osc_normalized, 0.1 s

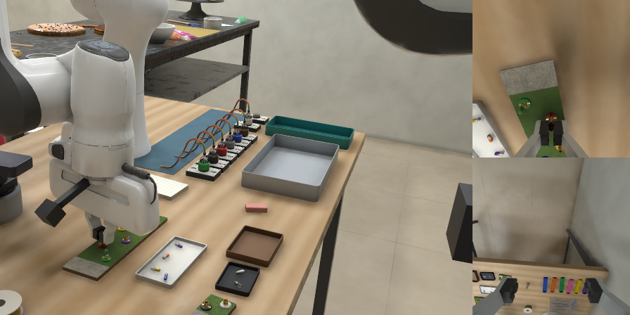R 694 -360 241, 0 0 -100, 0 -100 0, 80. L 228 -35 29, -2 -5 -100, -94 33 0, 5. Camera 575 -658 444, -21 90 -37, 97 25 7

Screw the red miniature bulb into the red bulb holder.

[0.000, 0.000, 0.000, 0.000, 0.000, 0.000, -1.00, 0.000, 0.000, 0.000, 0.000, 0.000, -0.006, 0.96]
